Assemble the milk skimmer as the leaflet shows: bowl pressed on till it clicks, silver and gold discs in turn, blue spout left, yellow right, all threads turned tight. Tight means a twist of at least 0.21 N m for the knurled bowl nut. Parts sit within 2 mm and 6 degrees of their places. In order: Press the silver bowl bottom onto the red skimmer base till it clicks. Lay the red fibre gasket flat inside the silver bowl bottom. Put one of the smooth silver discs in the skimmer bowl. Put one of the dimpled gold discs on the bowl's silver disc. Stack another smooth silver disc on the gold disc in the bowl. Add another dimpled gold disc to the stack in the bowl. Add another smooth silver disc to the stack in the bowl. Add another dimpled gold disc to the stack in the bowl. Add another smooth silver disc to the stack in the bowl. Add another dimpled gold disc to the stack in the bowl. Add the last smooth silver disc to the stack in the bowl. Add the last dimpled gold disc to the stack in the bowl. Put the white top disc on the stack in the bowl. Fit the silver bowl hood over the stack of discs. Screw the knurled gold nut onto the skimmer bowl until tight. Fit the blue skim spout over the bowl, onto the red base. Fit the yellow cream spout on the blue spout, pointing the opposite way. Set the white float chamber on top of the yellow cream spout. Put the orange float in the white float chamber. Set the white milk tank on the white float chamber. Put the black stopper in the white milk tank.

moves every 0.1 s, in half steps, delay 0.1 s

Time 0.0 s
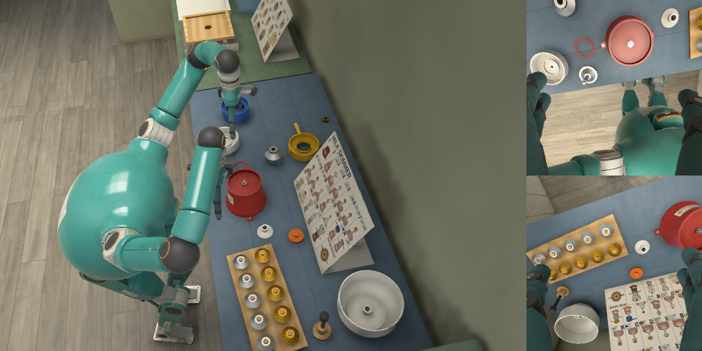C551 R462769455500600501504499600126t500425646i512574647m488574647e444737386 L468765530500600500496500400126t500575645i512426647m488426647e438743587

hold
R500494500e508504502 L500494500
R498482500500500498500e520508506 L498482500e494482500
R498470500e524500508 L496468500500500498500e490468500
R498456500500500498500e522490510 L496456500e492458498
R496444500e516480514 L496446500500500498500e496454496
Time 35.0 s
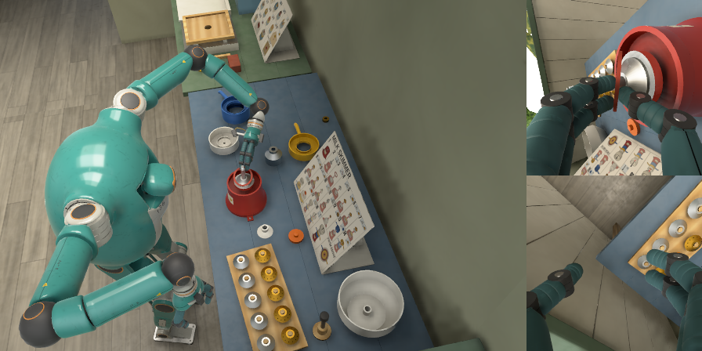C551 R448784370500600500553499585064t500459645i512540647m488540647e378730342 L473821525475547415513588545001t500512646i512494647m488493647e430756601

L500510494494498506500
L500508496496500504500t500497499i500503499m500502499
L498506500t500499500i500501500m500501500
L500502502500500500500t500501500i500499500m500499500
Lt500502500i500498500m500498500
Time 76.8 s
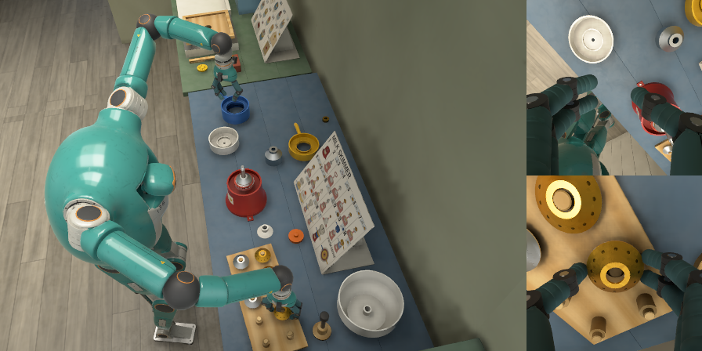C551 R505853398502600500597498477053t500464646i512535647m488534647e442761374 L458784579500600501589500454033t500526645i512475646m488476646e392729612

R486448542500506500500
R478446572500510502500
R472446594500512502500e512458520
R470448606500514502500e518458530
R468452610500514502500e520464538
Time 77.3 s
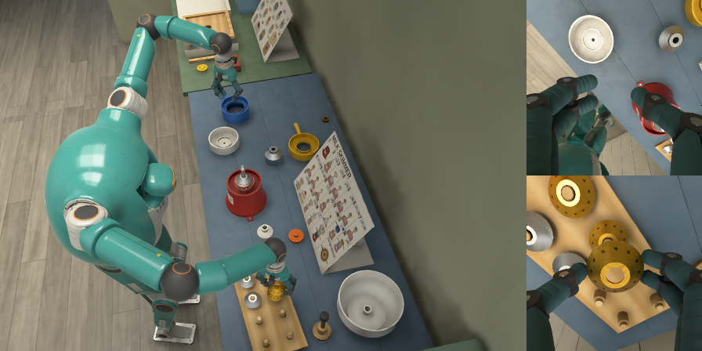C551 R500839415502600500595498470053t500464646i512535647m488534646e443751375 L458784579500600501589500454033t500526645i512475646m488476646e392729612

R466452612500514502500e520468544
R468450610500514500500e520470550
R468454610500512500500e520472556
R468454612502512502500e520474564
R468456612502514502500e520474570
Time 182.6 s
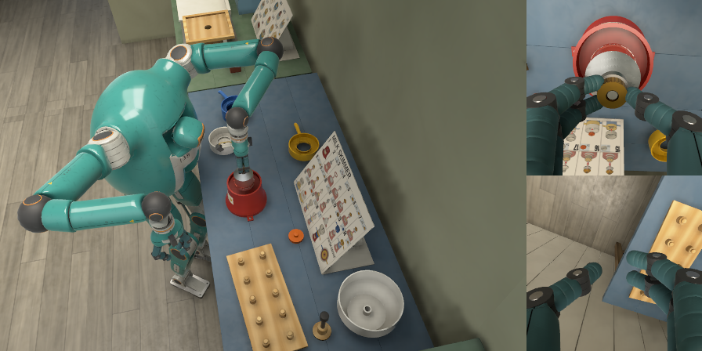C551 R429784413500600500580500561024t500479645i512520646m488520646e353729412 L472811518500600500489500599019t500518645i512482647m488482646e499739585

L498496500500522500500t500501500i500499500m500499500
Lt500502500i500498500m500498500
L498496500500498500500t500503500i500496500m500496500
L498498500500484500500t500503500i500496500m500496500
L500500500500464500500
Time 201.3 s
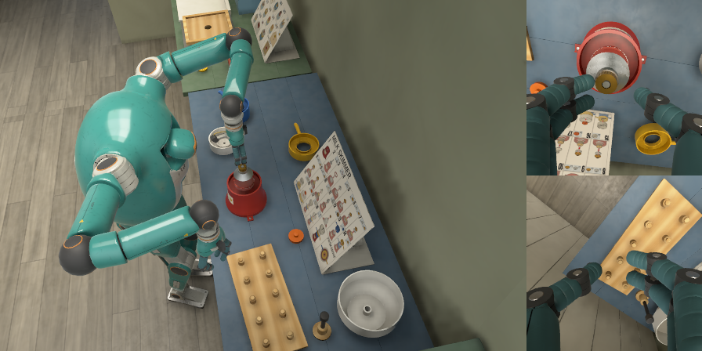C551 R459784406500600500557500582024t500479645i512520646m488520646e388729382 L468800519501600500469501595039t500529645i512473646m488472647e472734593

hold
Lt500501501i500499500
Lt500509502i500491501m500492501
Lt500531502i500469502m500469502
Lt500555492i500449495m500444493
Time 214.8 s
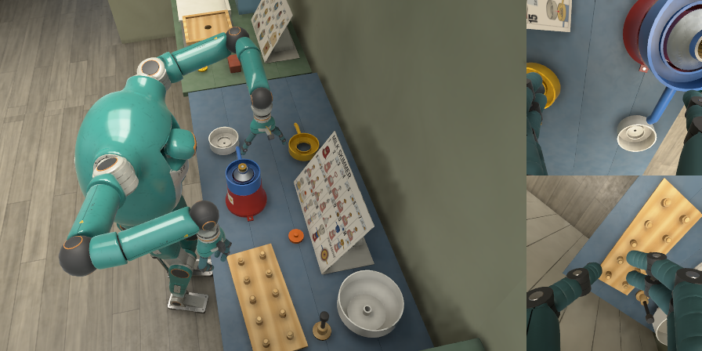C551 R459784406500600500557500582024t500479645i512520646m488520646e388729381 L493808540499600502407500463126t500579644i512422644m488422645e470742607

L578542586500490500500
L578542584500492498500
L578546584500492498500
L578548584500490498500
L574552582500490498500
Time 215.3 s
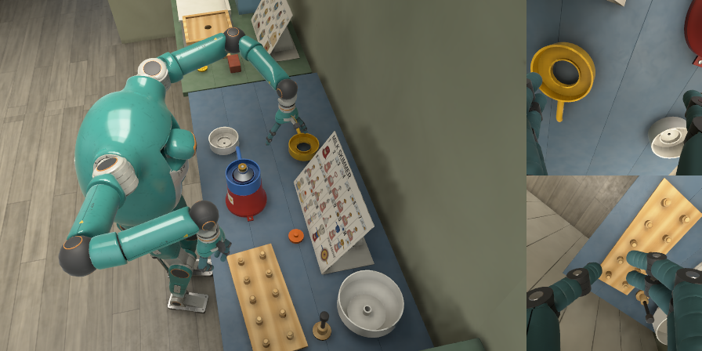C551 R459784406500600500557500582024t500479645i512520646m488520646e388729381 L515819563499600501411499455126t500579644i512422644m488422645e466748616

L572556578498490498500
L562564568498490498500
L548568552500492498500
L528562530502494498500
L510550510500496498500
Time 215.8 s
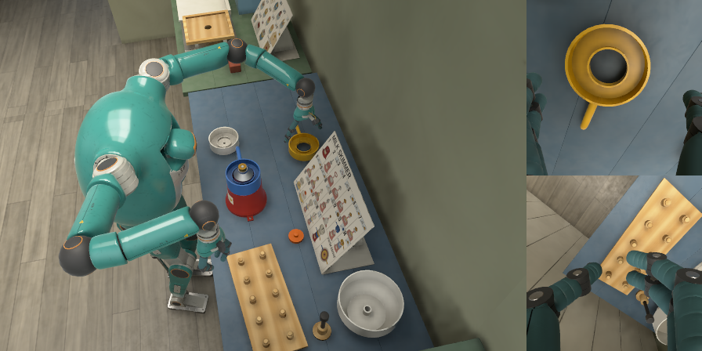C551 R459784406500600500557500582024t500479645i512520646m488520646e388729381 L531836580499600500415499448126t500579644i512422644m488422645e467759614

L502528502500498498500
hold
hold
hold
L500518498
L500534498
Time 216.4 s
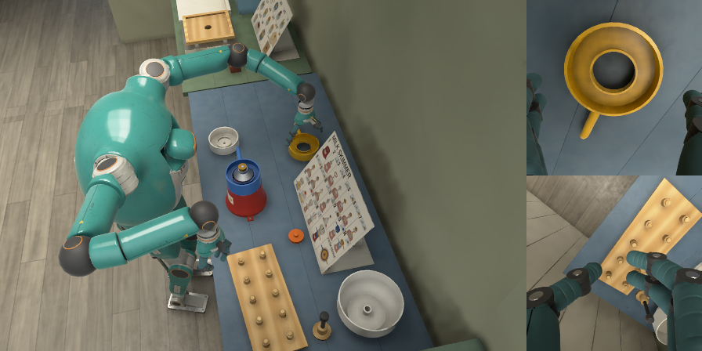C551 R459784406500600500557500582024t500479645i512520646m488520646e388729381 L532841581500600500416500447126t500579644i512422644m488422645e468763613

L500542500
L502538500
L500536500
L500532498t500492502i500502502m500506502
L500522498t500491502i500503502m500507502
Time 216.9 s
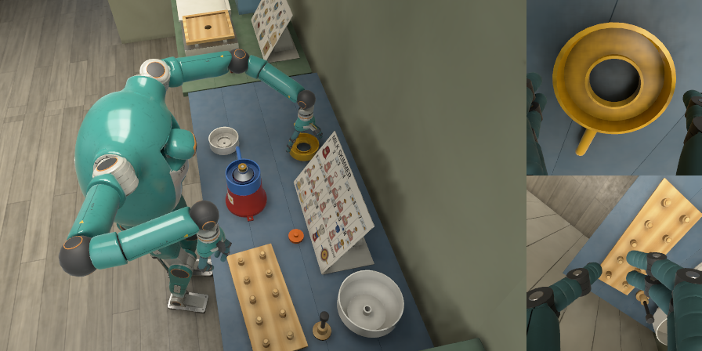C551 R459784406500600500557500582024t500479645i512520646m488520646e388729381 L532851581500600500416500446126t500579644i512422644m488422645e468768610

L500508500i500504502
Li500506501m500506500
Lt500501500i500505501m500500499
L500500500i500506500m500499500
Li500505500
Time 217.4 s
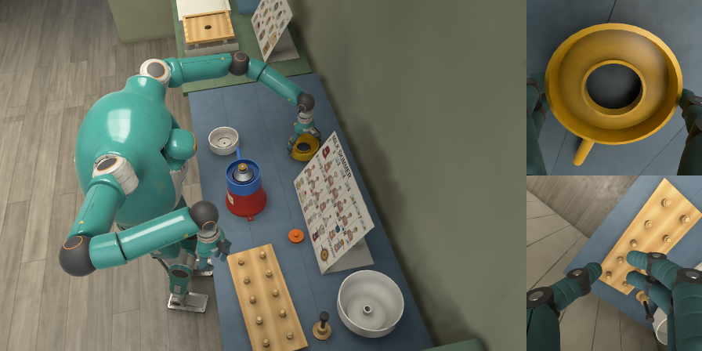C551 R459784406500600500557500582024t500479645i512520646m488520646e388729381 L532854581500600500416500446126t500573645i512429647m488429646e468770610

Lt500496502i500502501m500505502
Lt500487504i500506503m500512503
L500496500t500479505i500513504m500517503
L500480500500492500500t500478504i500516504m500517503
L502458500500482500500t500479504
L502428500500462498500m500517504
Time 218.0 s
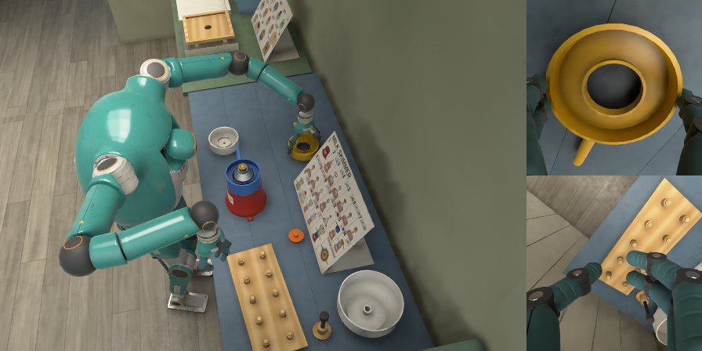C551 R459785406500600500557500582024t500479645i512520646m488520646e388729381 L532852581500600500417500445122t500570646i512431647m488431647e468769610

L498408496500440500500i500516504
L492390492500424500500e496432516
L486386484500416500500
L472388470500412502500
L458400454500412502500
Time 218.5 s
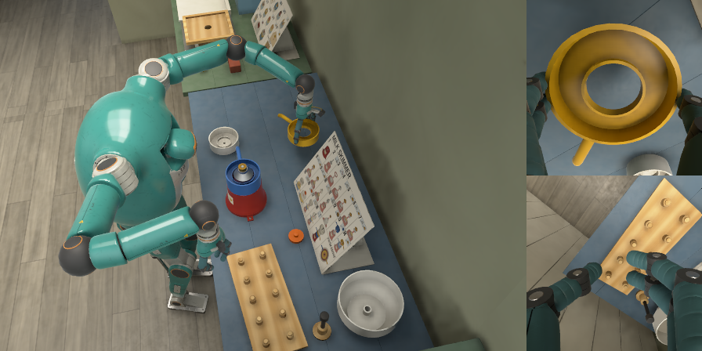C551 R459784406500600500557500582024t500479645i512520646m488520646e388729381 L530827579501600500460500408122t500570646i512431647m488431647e467754615

L446412440500412500500
L434426428500412500500
L426440422500412502500
L424450418500412502500e500458486
L422456414498412502500e504458478
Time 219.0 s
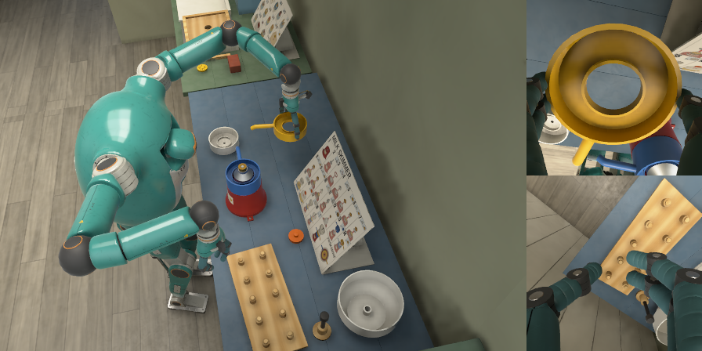C551 R459784406500600500557500582024t500479645i512520646m488520646e388729381 L515805563501600500540500408122t500570646i512431647m488431647e464741617

L420462412498412502500e506462472
L418466412500412502500
L418470412500412502500
L418476410498412502500
L418480410498412502500
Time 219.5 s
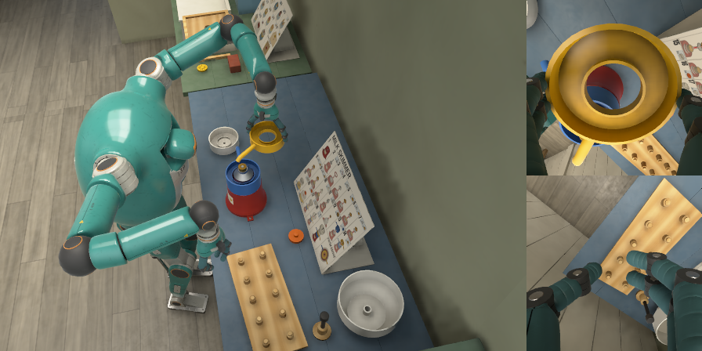C551 R459784406500600500557500582024t500479645i512520646m488520646e388729381 L493795540501600501594500467122t500570646i512431647m488431647e466730608

L418494412500412502500t500481504m500519504e512464430
L424512420500416502500
L448540446500430500500
L474560472498446500500
L492562492498470502500
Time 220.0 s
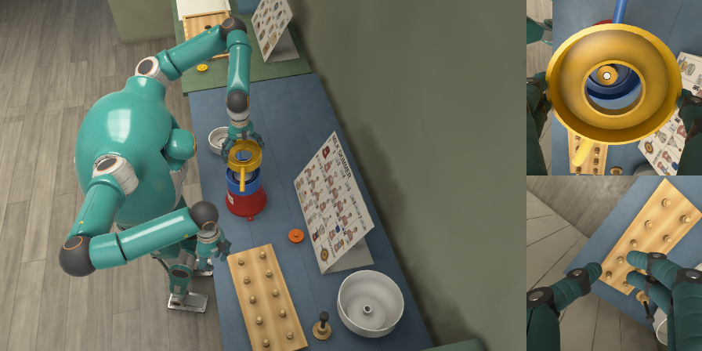C551 R459784406500600500557500582024t500479645i512520646m488520646e388729381 L473797519501600501591499541122t500570646i512431647m488431647e469723591

L498552500
L500530500
hold
hold
hold
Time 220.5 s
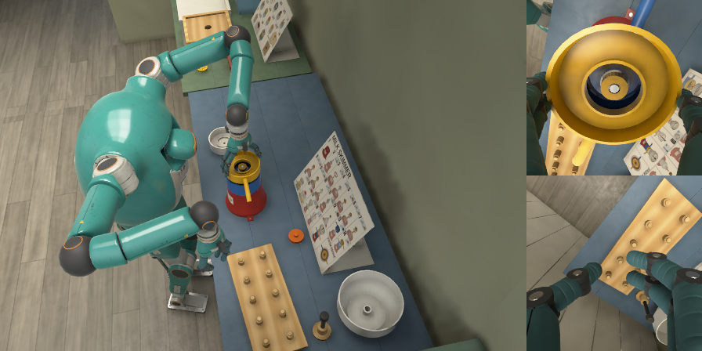C551 R459784406500600500557500582024t500479645i512520646m488520646e388729381 L472808517500600500585500553122t500570646i512431647m488431647e472728588

L500500502
L500502502
L500506502
L500508502
L500508502
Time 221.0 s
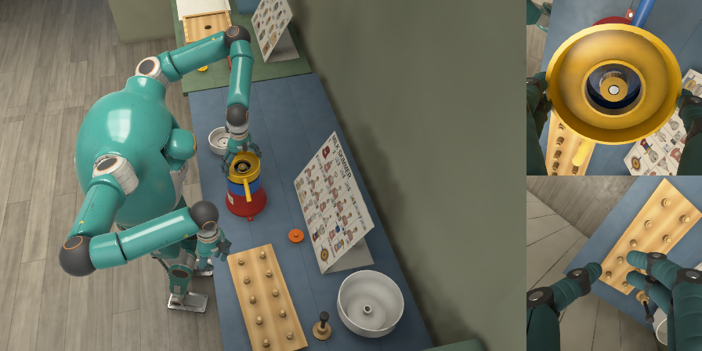C551 R459784406500600500557500582024t500479645i512520646m488520646e388729381 L472808518500600500585500553122t500570646i512431647m488431647e472729589

L500508500
L500508500
L500508500
L500508500
hold
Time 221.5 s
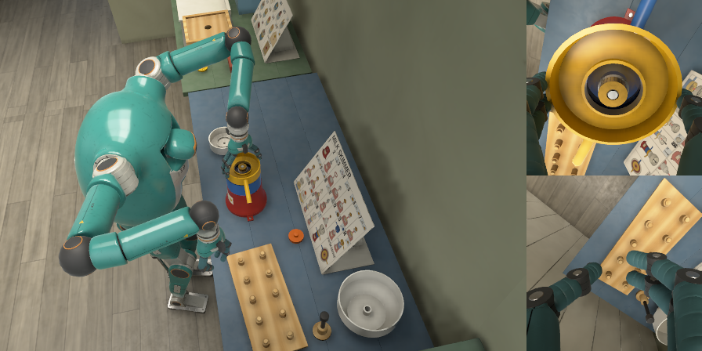C551 R459784406500600500557500582024t500479645i512520646m488520646e388729381 L472811518500600500585500553122t500570646i512431647m488431647e472730589

hold
L500500500
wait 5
Lt500489503i500509502m500511503
L500498500t500498501i500502501m500502501
Lt500501500i500499500m500499500
L500496500t500502500i500497500m500498500
L500486500t500503500i500497500m500497500
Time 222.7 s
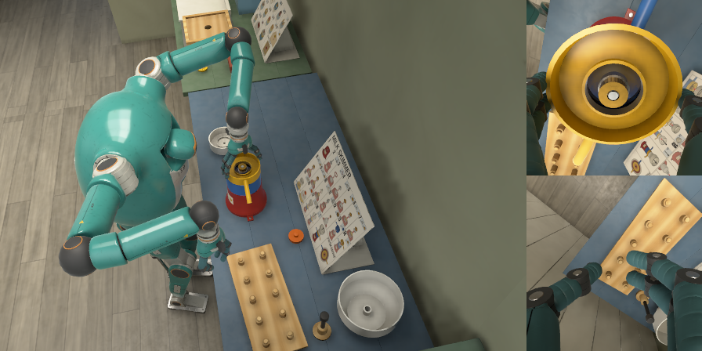C551 R459784406500600500557500582024t500479645i512520646m488520646e388729381 L472811518500600500585500553125t500572646i512430647m488430647e472730588

L500474500t500505498i500494498m500494498
L500464500t500505498
L500460500
L500464500
L500470500
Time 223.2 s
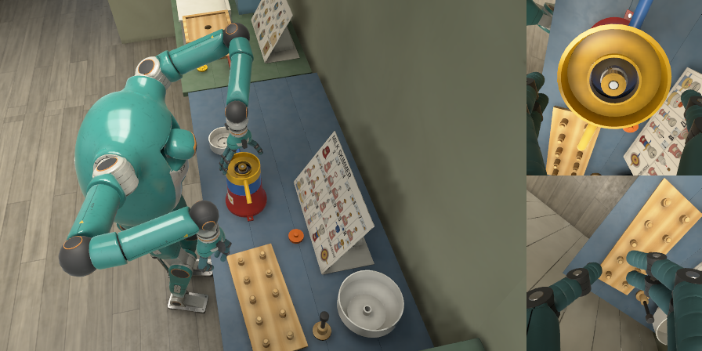C551 R459784406500600500557500582024t500479645i512520646m488520646e388729381 L472803518500600500585500553126t500578644i512424645m488424645e471726590

L500482500
hold
hold
hold
L500500500 B500497505
B500492515
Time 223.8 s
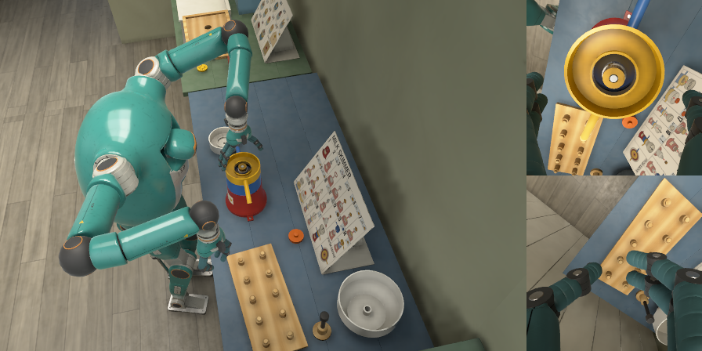C551 R459784406500600500557500582024t500479645i512520646m488520646e388729381 L472799518500600500585500553126t500579644i512423645m488423645e470725590

B499487526
B499482535
B500477544
B500472552
B500469559
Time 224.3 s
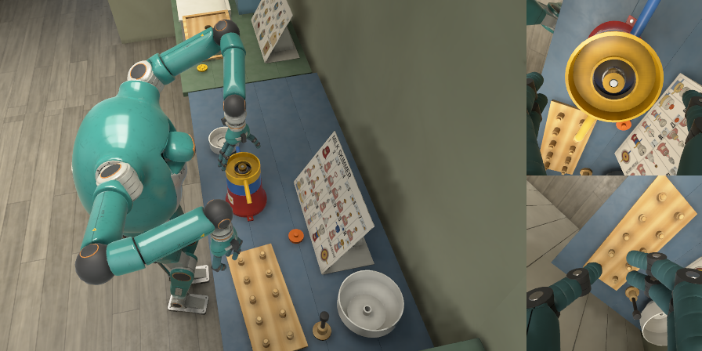C551 R469784407500600500548500588024t500479645i512520646m488520646e401729375 L470799520500600500579500561126t500579644i512423645m488423645e461725591

B500467564
B500465568
B500464569
B500464569
B501464568
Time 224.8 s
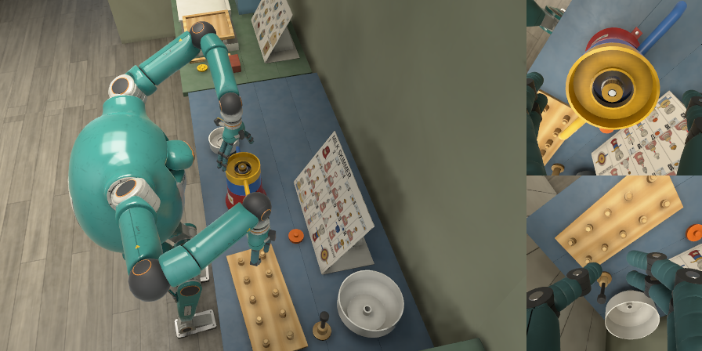C551 R493784412500600500526500597024t500479645i512520646m488520646e435729365 L467799522500600500562500579126t500579644i512423645m488423645e440725589

B501466566
B500468561
B500471555
B500476547
B499480539
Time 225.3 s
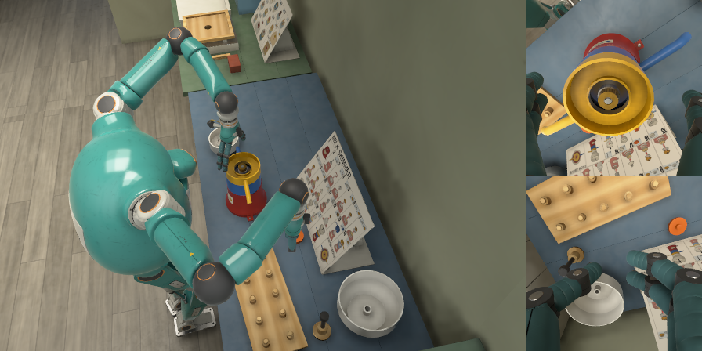C551 R515784423499600500502500600024t500479645i512520646m488520646e469729363 L463799523500600500541500591126t500579644i512423645m488423645e422725582

B499485529
B500490519
B500495509
hold
hold
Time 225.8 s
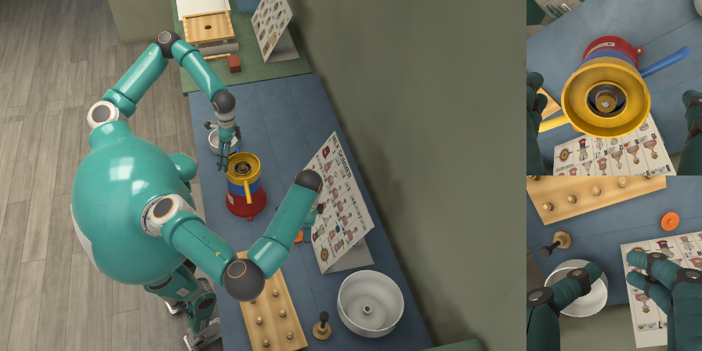C551 R523784429500600500492500600024t500479645i512520646m488520646e483729365 L462799523500600500532500595126t500579644i512423645m488423645e414725578

hold
hold
hold
L498482508i500499499m500499499
L494470524
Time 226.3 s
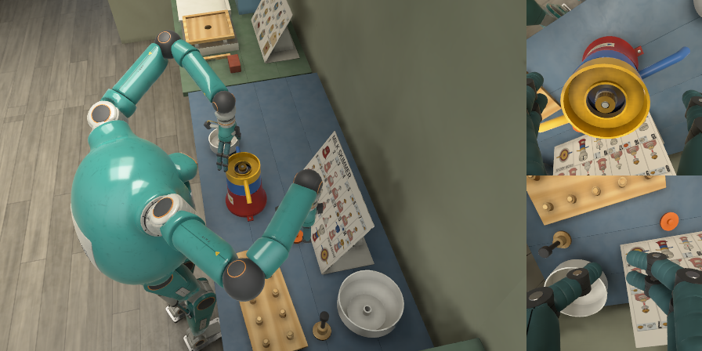C551 R523784429500600500492500600024t500479645i512520646m488520646e483729365 L462799524500600500532500595126t500579644i512423645m488423645e414725578

L488488556m500499500
L482518584
L476540604500498500500
L474550612
L474556612
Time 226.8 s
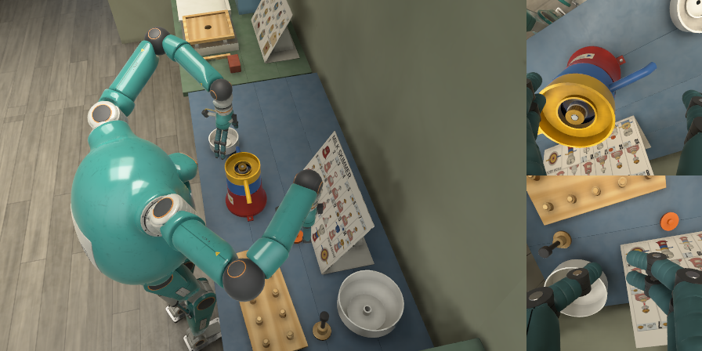C551 R523784429500600500492500600024t500479645i512520646m488520646e483729365 L458800540500600499532501595126t500579644i512422644m488422644e402727587

L474558612
L474560612e440528528
L474562610502498500500e448526522
L476566606e454530518
L476570604
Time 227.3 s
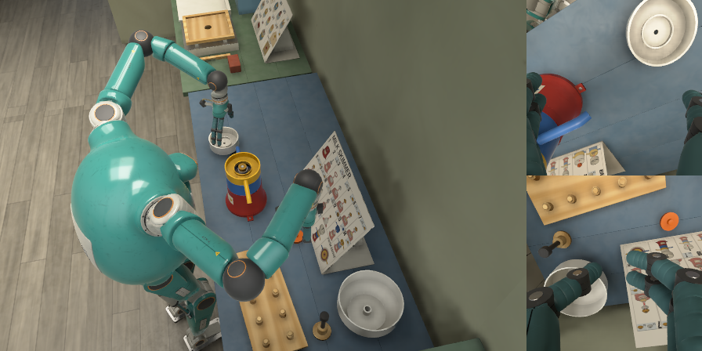C551 R523784429500600500492500600024t500479645i512520646m488520646e483729365 L451816571500600499531501595126t500579644i512422644m488422645e385736597

L480574588
L482580568
L490570540
L496554516
L500528502
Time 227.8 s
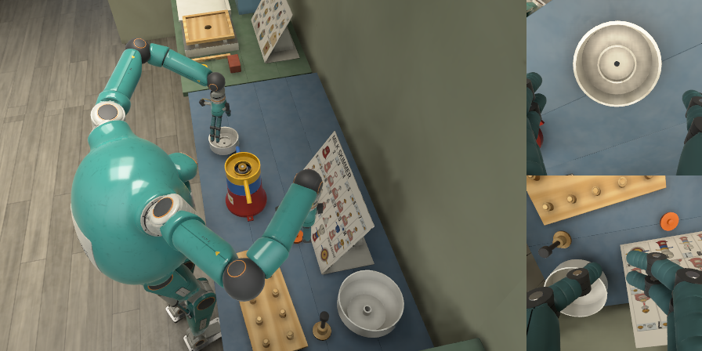C551 R523784429500600500492500600024t500479645i512520646m488520646e483729365 L446836592500600499531501595126t500579644i512422644m488422645e380746600

L500508500
L500500500
L500500500500498500500
L500500500
L500502500
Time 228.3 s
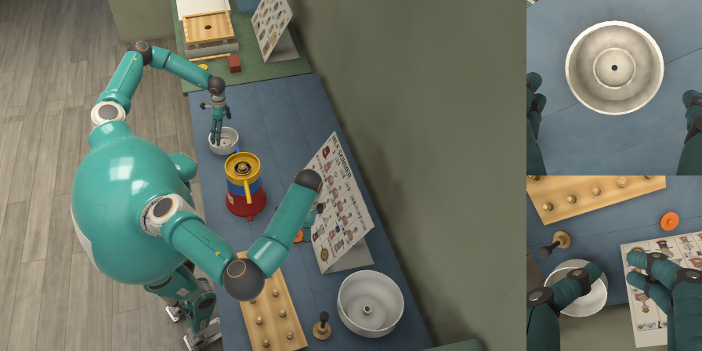C551 R523784429500600500492500600024t500479645i512520646m488520646e483729365 L446839592500600500530500595126t500579644i512422644m488422645e381748600

L498518500
L498534502
L498542502
L498542500
L498538500
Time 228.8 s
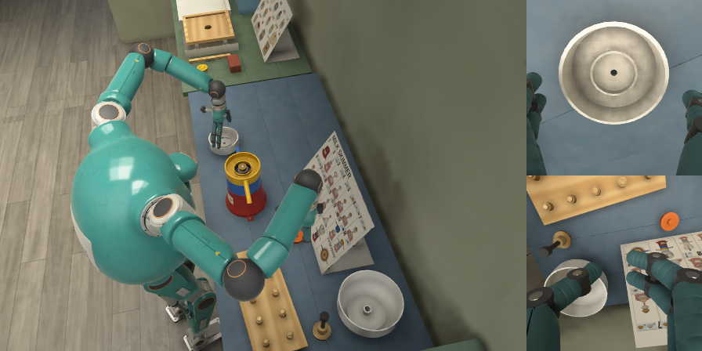C551 R523784429500600500492500600024t500479645i512520646m488520646e483729365 L446845592500600500530500595126t500579644i512422644m488422645e382751600

L500532500t500494502i500503502m500505502e512512498
L500520500t500493502m500506502
Li500504502
L500502500i500505501m500505500
Li500505501m500506500
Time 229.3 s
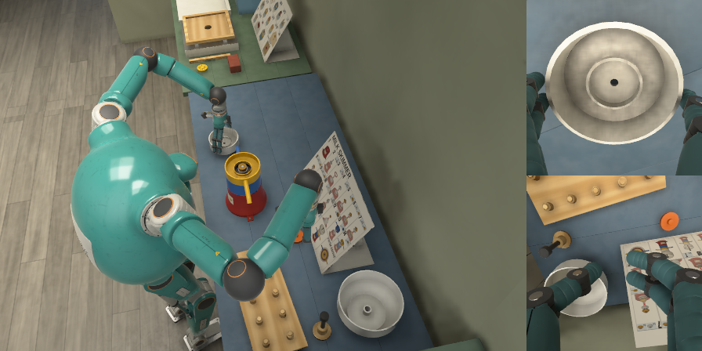C551 R523784429500600500492500600024t500479645i512520646m488520646e483729365 L446852592500600500530500595126t500573645i512425646m488427646e384754600

L500500500i500506500m500506500
Lt500501500i500505500m500500501
Li500502500
Lt500493502i500502501m500506501
L500496500t500486504i500506503m500512502
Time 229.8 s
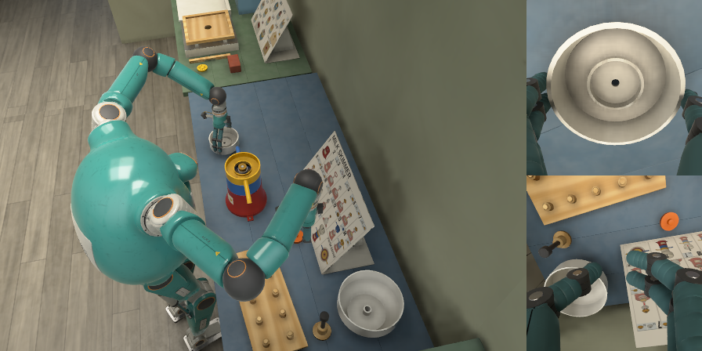C551 R523784429500600500492500600024t500479645i512520646m488520646e483729365 L446852592500600500530500595126t500574645i512431646m488429646e384754600

L500480500500502500500t500483504i500511503m500514502
L500460500500504500500
L502432500500510500500i500511503m500514503
L502412496500514500500
L504392492500516500500
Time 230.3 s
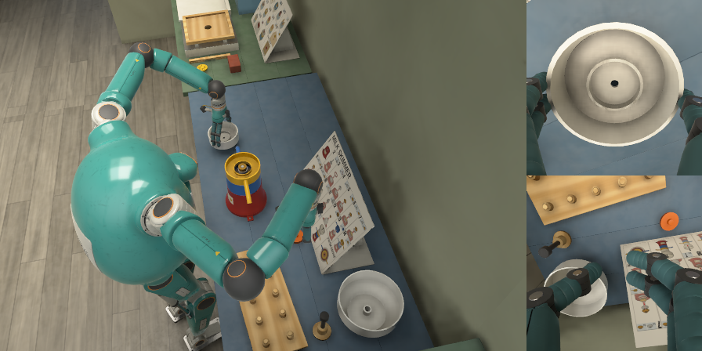C551 R523784429500600500492500600024t500479645i512520646m488520646e483729365 L446841592500600500535500594123t500571646i512431647m488432646e381750600

L506384484500520500500
L514386466500520500500e496446490
L520394446500520502500e512448488
L526406426500520502500
L530422412498522502500
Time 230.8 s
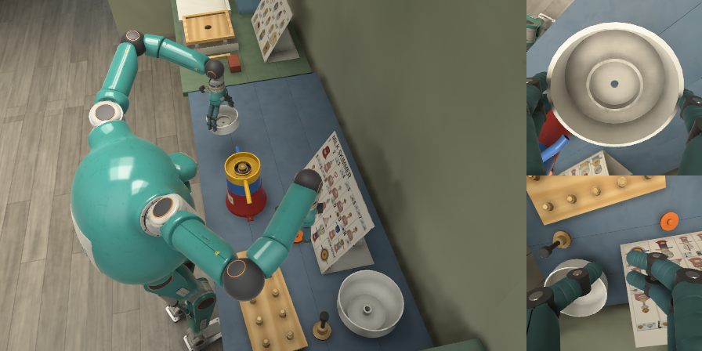C551 R523785429500600500492500600024t500479645i512520646m488520646e483729365 L449812583500600501551499586123t500571646i512431647m488432646e378736598

L536430404498522500500
L538442398500520500500
L538450392500520500500
L538454390500520500500e572470462
L538460388498520500500e574470454
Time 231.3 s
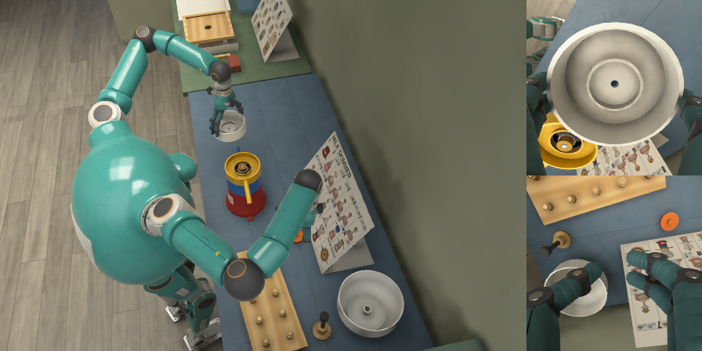C551 R523784429500600500492500600024t500479645i512520646m488520646e483729365 L458795556500600501567500574123t500571646i512431647m488432646e392728592

L540464388498520500500e578474448
L540470386498520500500
L538480388500520500500
L534504402500520500500
L526530422498518500500
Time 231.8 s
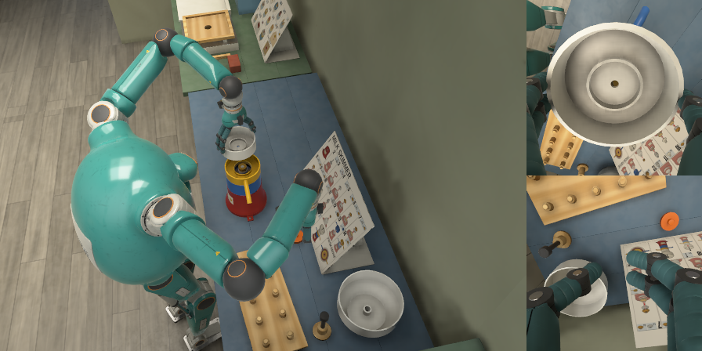C551 R523784429500600500492500600024t500479645i512520646m488520646e483729365 L469788525500600501580500560123t500571646i512431647m488432646e414722578

L514546456498512500500
L504544486500508498500
L500526498
L500508500m500515503
hold
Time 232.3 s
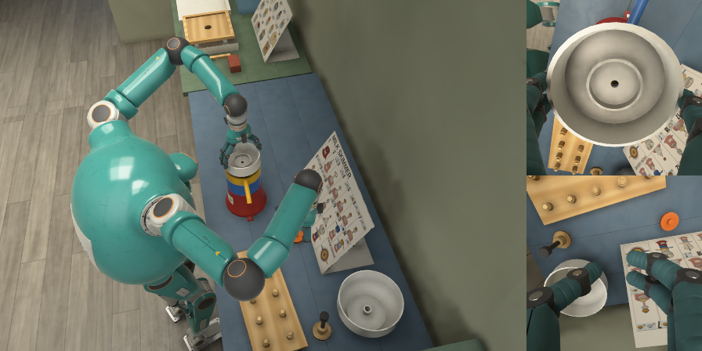C551 R523784429500600500492500600024t500479645i512520646m488520646e483729365 L471797517500600500585500553123t500571646i512431647m488432646e423726571

hold
L498506508
L496510516
L496508512
hold
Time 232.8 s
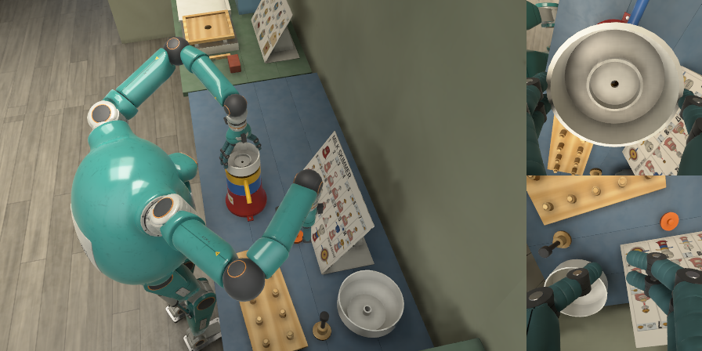C551 R523784429500600500492500600024t500479645i512520646m488520646e483729365 L471799519500600500585500553123t500571646i512431647m488432646e422727573

hold
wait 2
L502502502
L504504502504500504500
L504508502
L502510500502500502500
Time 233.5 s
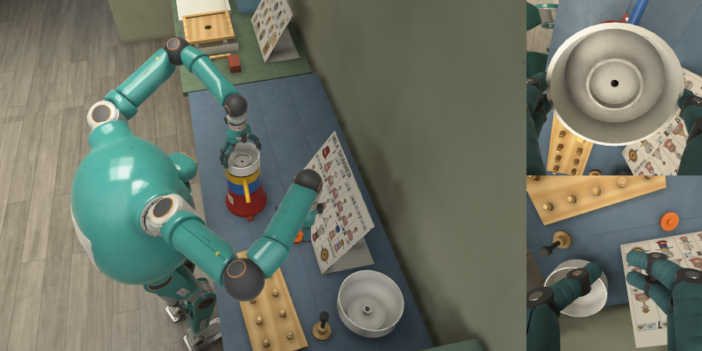C551 R523784429500600500492500600024t500479645i512520646m488520646e483729365 L471799519499600501585500553123t500571646i512431647m488432646e423727572

L500498502500500500500
Li500510502m500516503
hold
hold
hold
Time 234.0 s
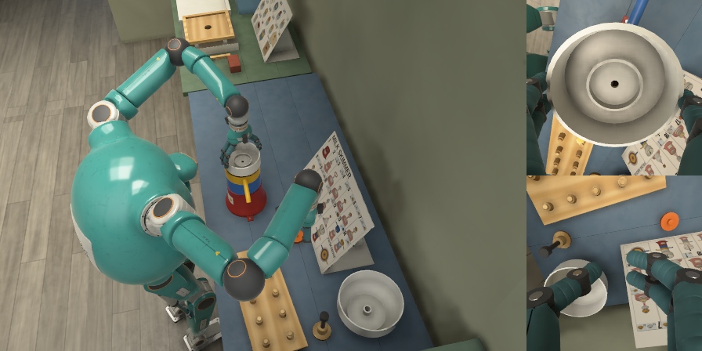C551 R523785429500600500492500600024t500479645i512520646m488520646e483729365 L472799519498600502585500553122t500571646i512431647m488432646e423727572

hold
hold
L502502504504500502500
L500504504
hold
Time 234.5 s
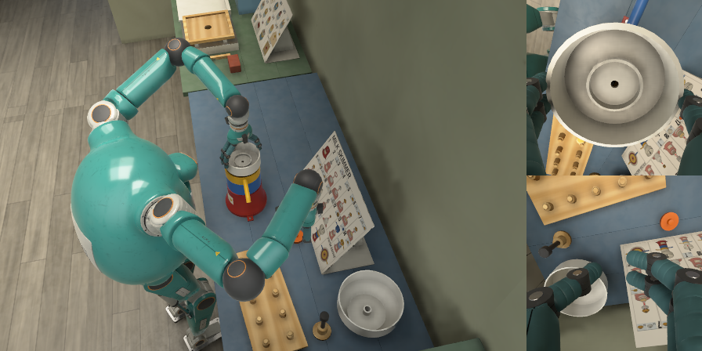C551 R523784429500600500492500600024t500479645i512520646m488520646e483729365 L472799520498600503585500553122t500571646i512432647m488432646e423727571

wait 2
L500504504
L500508506
L498510508
L500500500500500500500t500487504m500517504
hold
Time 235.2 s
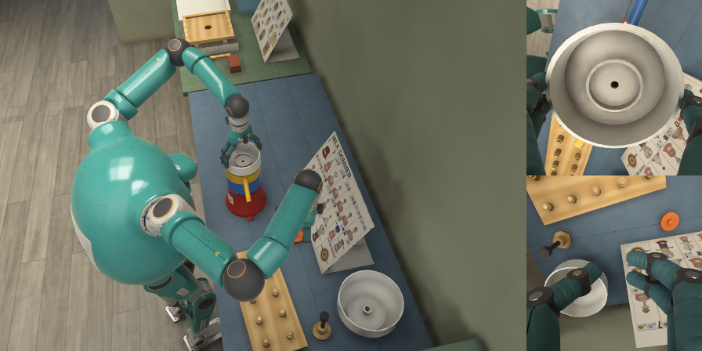C551 R523784429500600500492500600024t500479645i512520646m488520646e483729365 L472799520498600504585500553123t500571646i512431647m488431646e423727571

hold
L500498500
hold
hold
L500502500498500500500
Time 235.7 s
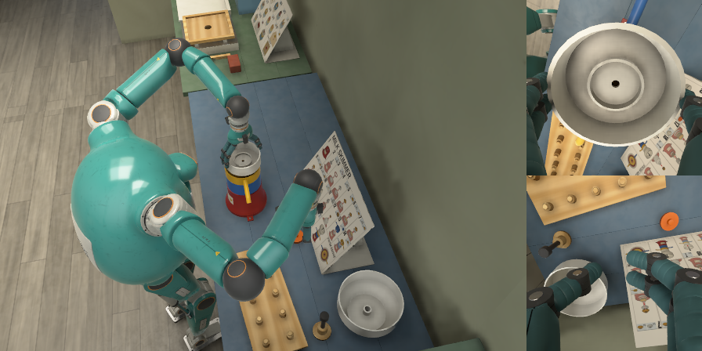C551 R523784429500600500492500600024t500479645i512520646m488520646e483729365 L472799520498600504585500553123t500572645i512432647m488432647e423727571

L498506500494500500500
hold
hold
Li500508502
hold
L498506500
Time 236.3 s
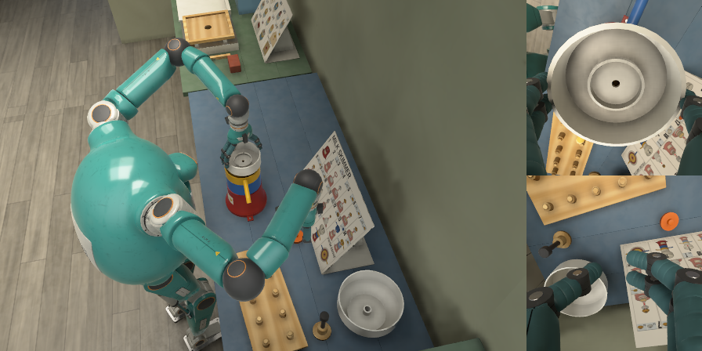C551 R523784429500600500492500600024t500479645i512520646m488520646e483729365 L472799520498600501585501553123t500573645i512432647m488433647e423728572

L498508500
L500512498
L500516498
L500498500
L500494502
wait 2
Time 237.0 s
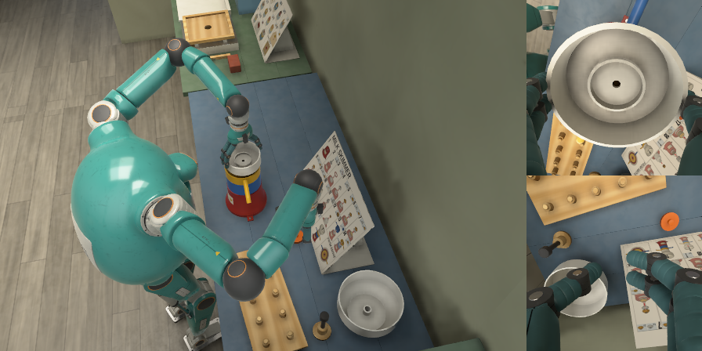C551 R523785429500600500492500600024t500479645i512520646m488520646e483729365 L472799520498600501585501553123t500572645i512432647m488432647e423728572

hold
hold
L502504500496500504500
L502506500492500504500
L500504502494500504500
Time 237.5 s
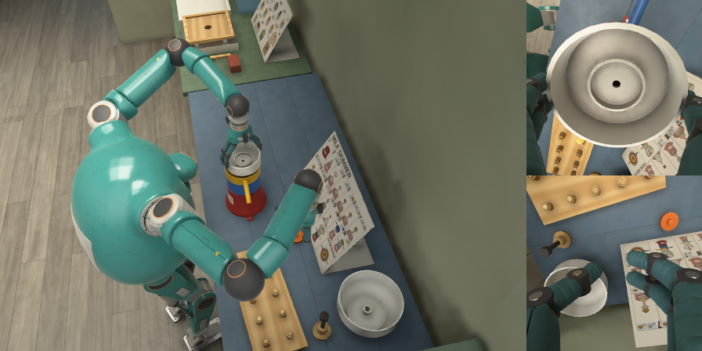C551 R523784429500600500492500600024t500479645i512520646m488520646e483729365 L472800520497600500585503553123t500572645i512432647m488432647e423729572

L500504502
hold
L500504500500500500500
hold
L498506502
